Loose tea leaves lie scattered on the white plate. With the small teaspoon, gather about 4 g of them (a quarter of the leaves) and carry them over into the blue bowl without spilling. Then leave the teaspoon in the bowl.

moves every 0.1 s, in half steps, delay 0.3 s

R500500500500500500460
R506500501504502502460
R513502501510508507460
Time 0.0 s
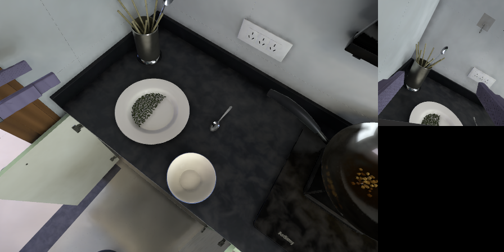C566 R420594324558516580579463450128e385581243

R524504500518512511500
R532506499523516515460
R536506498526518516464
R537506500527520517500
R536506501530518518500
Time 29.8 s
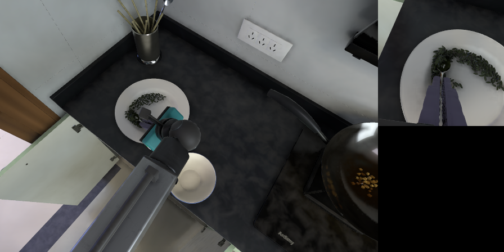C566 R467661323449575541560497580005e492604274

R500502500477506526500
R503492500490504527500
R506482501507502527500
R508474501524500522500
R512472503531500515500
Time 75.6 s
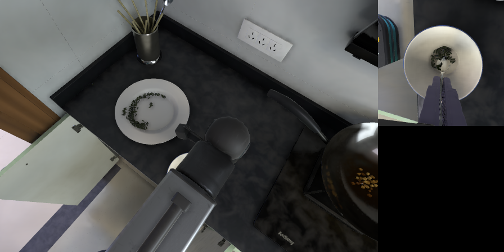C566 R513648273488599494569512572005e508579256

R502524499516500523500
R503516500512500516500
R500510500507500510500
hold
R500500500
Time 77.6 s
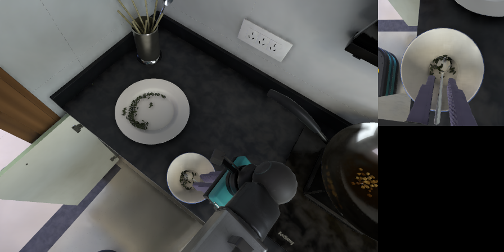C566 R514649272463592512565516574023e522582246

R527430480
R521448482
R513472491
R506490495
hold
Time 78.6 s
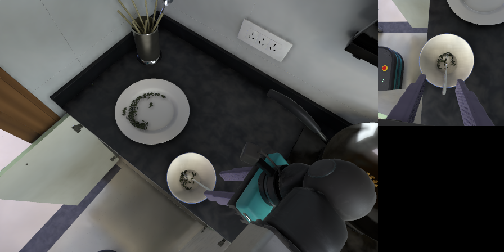C566 R521626267463592512565516574053e528564242

hold
hold
hold
hold
hold
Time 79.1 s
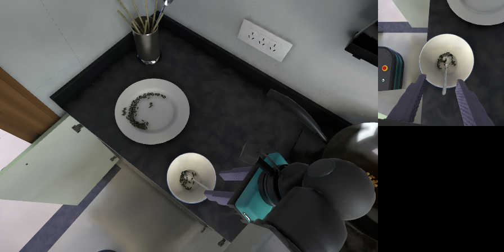C566 R521626267463592512565516574053e528564242

hold
hold
hold
hold
hold
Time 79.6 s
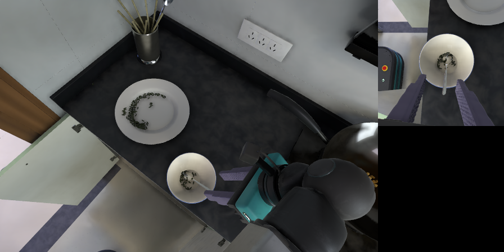C566 R521626267463592512565516574053e528564242

hold
hold
hold
hold
hold
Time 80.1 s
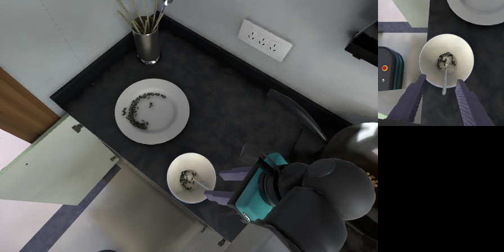C566 R521626267463592512565516574053e528564242

done
